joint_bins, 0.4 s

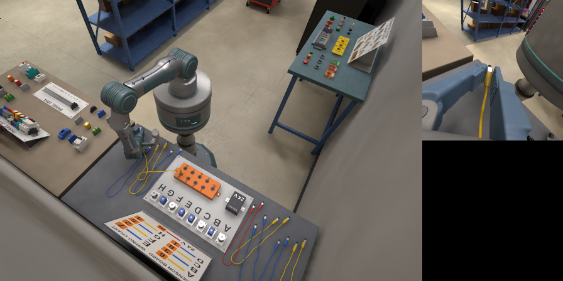R joints 48 71 109 -37 64 -3, 105 -282 54, -89 17 -43, 16 99 5, 12. Torso joints 400. Base. Camera 1019 -147 1254, -52 18 -84, 25 97 5

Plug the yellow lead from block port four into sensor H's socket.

125 112 139 131 123 128 0 128 128 128 128
